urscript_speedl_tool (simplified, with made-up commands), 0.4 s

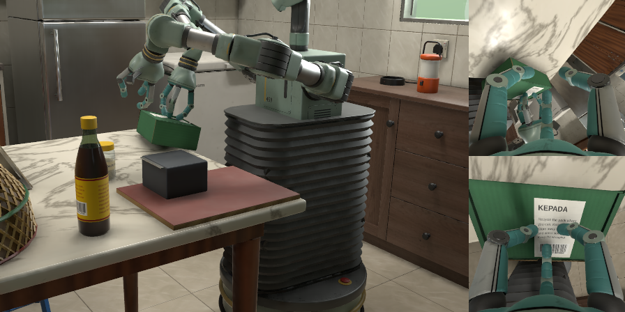R -191 363 1742, -31 94 -15, 7 18 98, 35, tips 0 -24 146, 23 14 147, -22 13 147. L -273 277 1564, -40 80 46, -92 -30 -26, 45, tips 0 30 147, 26 -16 147, -26 -15 147. Base. Camera 453, 1 27 96, 100 -2 0

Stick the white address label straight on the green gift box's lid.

right: speedl(in_tool([0.010, -0.003, 0.034, -0.01, 0.03, -0.01]), a=5)
right: rq_move(183)
right: set_thumb([0.000, -0.003, -0.001])
right: set_index([0.000, 0.000, 0.000])
right: set_middle([-0.004, 0.003, 0.000])
left: speedl(in_tool([0.009, -0.079, -0.071, 0.00, 0.00, 0.00]), a=5)
left: rq_move(174)
left: set_thumb([0.000, 0.000, 0.000])
left: set_index([0.000, 0.000, 0.000])
left: set_middle([0.000, 0.000, 0.000])
set_base([0.000, 0.000, 0.000])
